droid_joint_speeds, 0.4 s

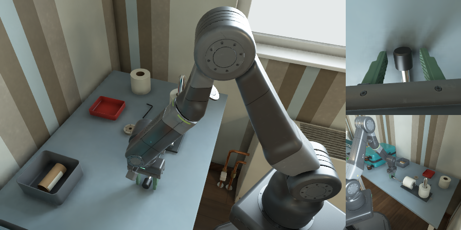R joints -43 46 98 6 35 97, 417 264 778, -3 5 -100, 86 51 -1, 50. Torso joints 414. Camera 15 536 1530, 54 -51 -67, -66 -75 4

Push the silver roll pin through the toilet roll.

[-0.01, 0.01, 0.01, -0.01, -0.04, 0.02, 0.88, 0.000]
